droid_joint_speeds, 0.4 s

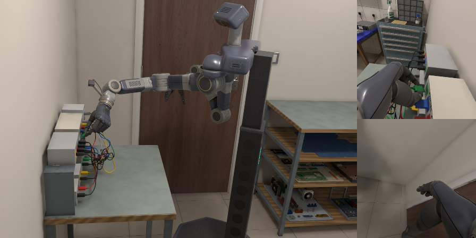R joints 27 5 -3 128 14 -98 -17, 390 -279 133, 0 0 -100, 100 0 0, 96, tips 15 -12 123, 21 106 124, 4 106 125, -13 107 122, -28 104 102. L joints -18 77 85 78 66 52 -73, 510 555 220, 45 50 -74, 74 -67 0, 4, tips 14 -35 124, 15 -62 125, 6 -45 62, -10 -43 56, -22 -42 51. Torso joints 660. Base. Camera -224 1760 834, 26 -90 -36, -95 -30 8

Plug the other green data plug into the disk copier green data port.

[0.00, 0.00, 0.00, 0.00, 0.00, 0.00, 0.00, 0.00, 0.000, 0.000, 0.000, 0.000, 0.000, 0.000, 0.000, 0.000, 0.000, 0.000, 0.000, 0.000, 0.000, 0.000, 0.000, -0.04, 0.00, 0.02, 0.07, 0.01, -0.02, -0.03, 1.00, 0.000, 0.000, 0.000, 0.000, 0.000, 0.000, 0.000, 0.000, 0.000, 0.000, 0.000, 0.000, 0.000, 0.000, 0.000, 0.000, 0.000, 0.000, 0.000]
